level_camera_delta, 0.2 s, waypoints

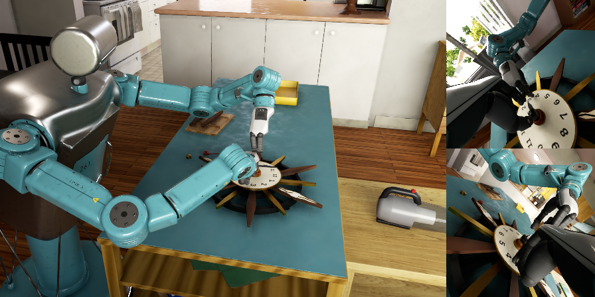R 81 598 935, 13 95 30, 36 -32 88, 0, tips 21 44 80, 18 41 121, 6 44 74. L 103 537 992, 1 100 0, 13 0 99, 17, tips 15 -25 124, 15 -70 125, 6 -43 74. Base. Camera 655, 1 47 88, 100 -1 0

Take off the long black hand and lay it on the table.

R500514497499501502500t501501501i500496498m499499499 L502504500500500500501t500500500i500500500m500499500 B500500500
